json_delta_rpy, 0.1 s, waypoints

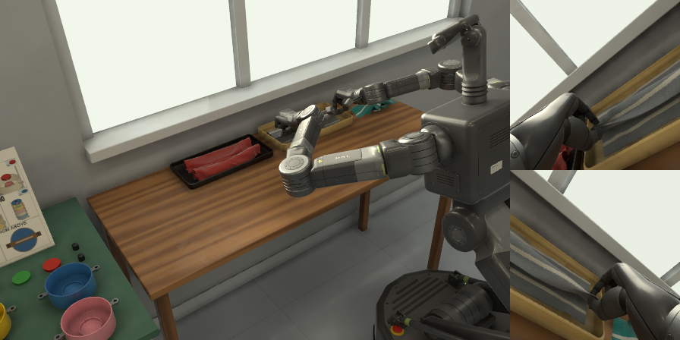R 661 -31 55, 43 0 -90, 90 -1 43, 0, tips 16 39 123, 16 54 124, 6 45 63, -10 43 56, -22 42 51. L 662 228 55, 44 0 -90, -90 -1 -44, 0, tips 16 -38 123, 16 -54 124, 7 -45 63, -10 -43 56, -22 -42 51. Base. Camera -620 1173 937, 71 -44 -55, -56 -82 -6

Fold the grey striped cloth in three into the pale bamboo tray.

{"right": {"position": {"x": -1.7, "y": 1.1, "z": 0.0}, "thumb": {"thumb_x": 0.1, "thumb_y": 7.7, "thumb_z": -2.5}, "index": {"index_x": 1.0, "index_y": -7.2, "index_z": -2.6}, "middle": {"middle_x": -0.1, "middle_y": 0.0, "middle_z": 0.3}, "ring": {"ring_x": -0.4, "ring_y": -0.4, "ring_z": 0.0}, "little": {"little_x": 0.6, "little_y": -0.7, "little_z": 0.2}}, "left": {"position": {"x": -1.7, "y": 1.1, "z": 0.0}, "rotation": {"roll": 0.1, "pitch": -0.2, "yaw": 0.0}, "thumb": {"thumb_x": 0.3, "thumb_y": -8.9, "thumb_z": -3.0}, "index": {"index_x": 1.5, "index_y": 9.1, "index_z": -3.4}, "middle": {"middle_x": 0.0, "middle_y": -0.1, "middle_z": 0.0}, "ring": {"ring_x": -0.1, "ring_y": -0.2, "ring_z": -0.4}, "little": {"little_x": 0.7, "little_y": 0.8, "little_z": 0.7}}, "base": {"forward": -0.1, "left": -0.1, "turn_left": 0.0}}
